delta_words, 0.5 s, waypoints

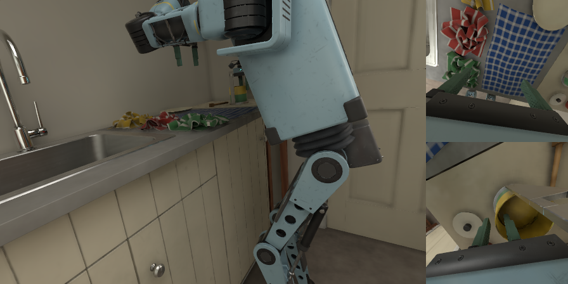R 181 65 1355, 0 100 -1, -74 1 67, 30. L -98 -86 1013, 0 100 0, 50 0 87, 110. Base. Camera 1064, -3 26 96, 99 12 0

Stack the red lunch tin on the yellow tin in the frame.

R right 2 up 44 near 1 B500500500
